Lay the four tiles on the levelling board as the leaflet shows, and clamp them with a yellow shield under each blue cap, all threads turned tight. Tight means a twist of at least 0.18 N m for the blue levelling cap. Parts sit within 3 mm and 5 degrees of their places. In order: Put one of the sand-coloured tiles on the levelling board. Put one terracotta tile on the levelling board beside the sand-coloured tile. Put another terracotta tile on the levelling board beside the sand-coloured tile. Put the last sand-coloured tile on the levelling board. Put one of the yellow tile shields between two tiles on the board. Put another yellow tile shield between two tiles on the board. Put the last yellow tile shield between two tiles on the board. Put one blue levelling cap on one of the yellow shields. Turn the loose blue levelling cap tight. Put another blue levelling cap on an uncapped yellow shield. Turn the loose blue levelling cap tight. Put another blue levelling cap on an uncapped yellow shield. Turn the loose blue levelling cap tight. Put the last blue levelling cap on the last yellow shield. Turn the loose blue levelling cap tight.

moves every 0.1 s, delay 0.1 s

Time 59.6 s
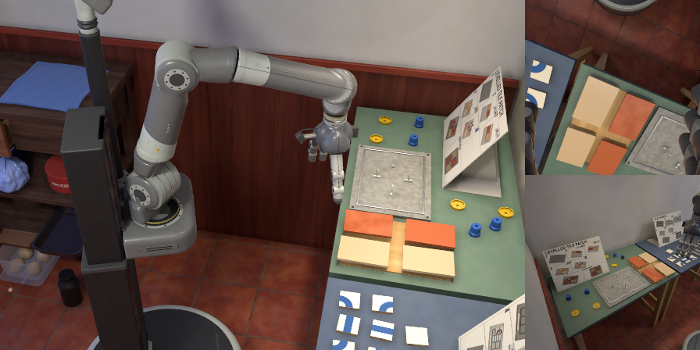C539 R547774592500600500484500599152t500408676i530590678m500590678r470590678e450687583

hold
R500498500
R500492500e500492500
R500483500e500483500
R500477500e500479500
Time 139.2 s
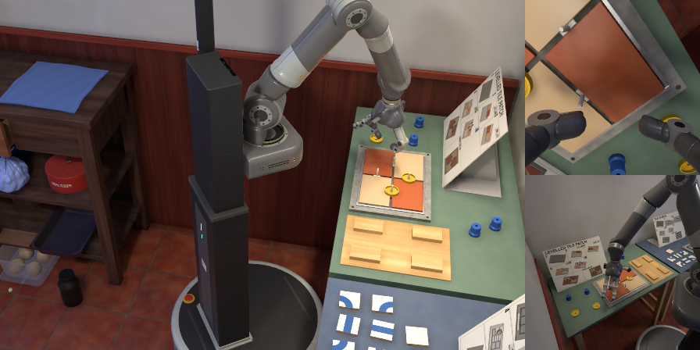C539 R607824702504599510440494580050t500462659i530623658m500535662r470625657e558679653

R500502559498490504500
R499505555498490504500
R499515542499492503500
R500525524500495502500
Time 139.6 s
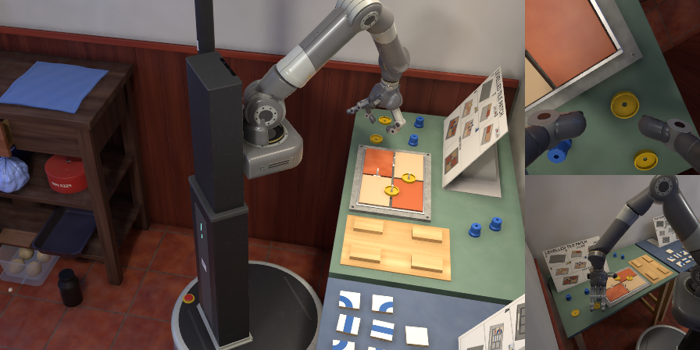C539 R607826728496600506428493569050t500462659i530623658m500535662r470625657e568688666

R500526510500498501500
R500520502
R500511500
R500504500
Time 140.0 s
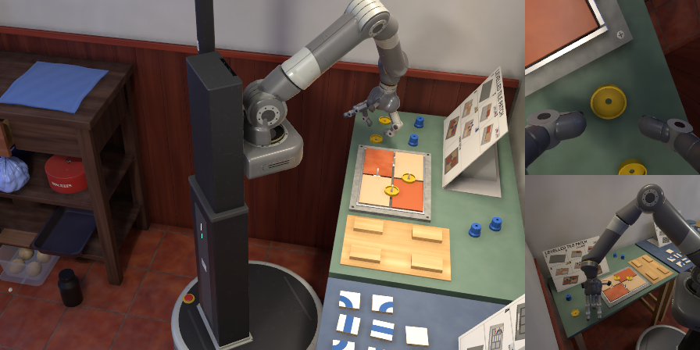C539 R606836735493600505425492566050t500462659i530623658m500535662r470625657e574696673

hold
hold
R500505499e504504497
R500510499
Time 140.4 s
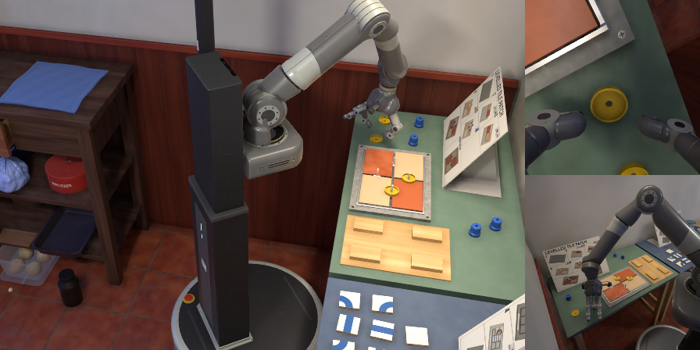C539 R606837735494600505425492566050t500462659i530623658m500535662r470625657e575697673

R501515500501500500500
R501517500
R500515499
R500510500
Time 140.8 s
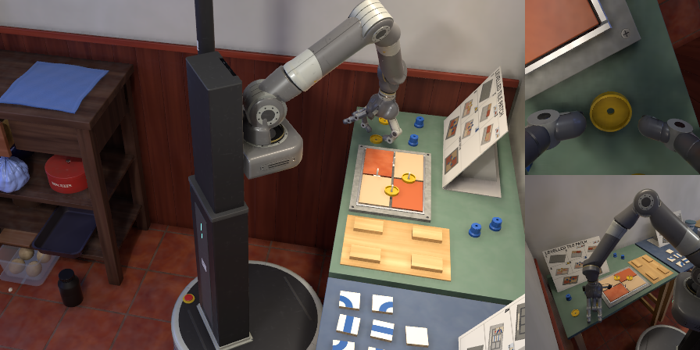C539 R607843735493600506425491566050t500462659i530623658m500535662r470625657e578701674

R500505500
hold
hold
Rt500504498m500496498
Rt500505498m500495498
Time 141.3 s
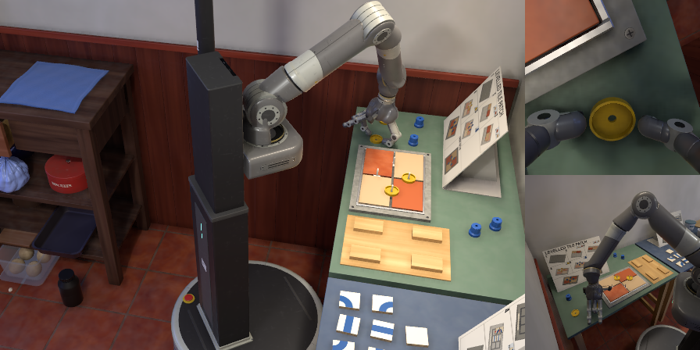C539 R607846735494600506425491566050t500462659i530623658m500535662r470625657e579702674

hold
Rt500503500m500495500
Rt500502500m500495500
Rt500503500m500499500
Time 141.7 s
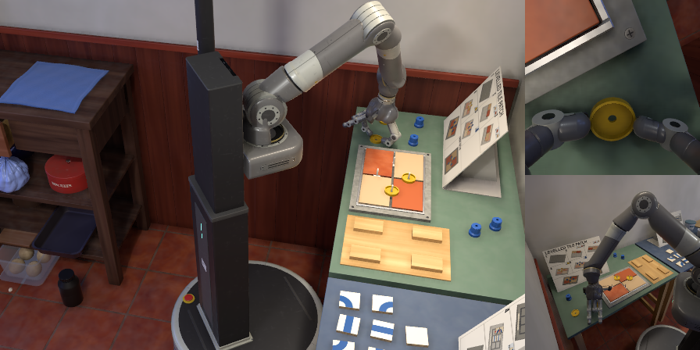C539 R607846735494600506425491566040t500467658i530623658m500530660r470625657e579702674

Rt500505499i500499500m500498498r500498501
Rt500505499i500496503m500497498r500494505
R500499500i500494505m500495498r500493506
R500493500i500496503m500494498r500492506
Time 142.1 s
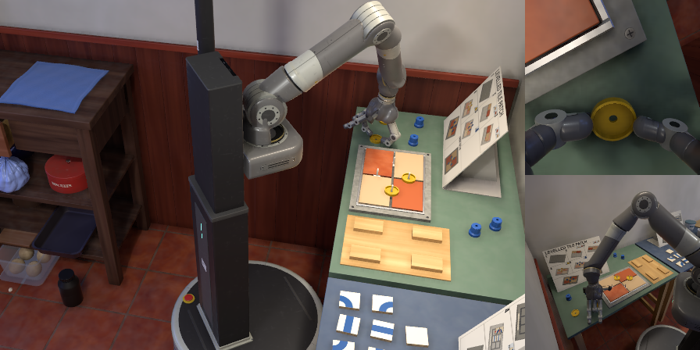C539 R607846734494600506425491566038t500469658i530617664m500530660r470621660e579702674

R500485500t500504499i500496503r500492506
R500475499i500496503r500492506
R501468496i500498502r500492505
R503466482i500499501r500492505
